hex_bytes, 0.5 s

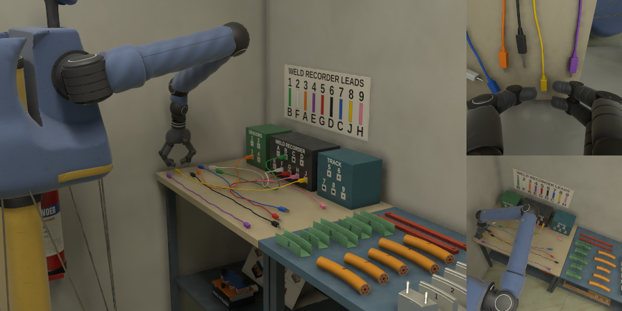R -256 696 2445, -8 98 20, -92 0 -40, 23, tips 0 -23 159, 15 22 160, -15 22 160. Base. Camera 739, 0 26 97, 100 2 0

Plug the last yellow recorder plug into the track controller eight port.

8377D48CB73C7E6459D8D800800800800800800800800800800800800
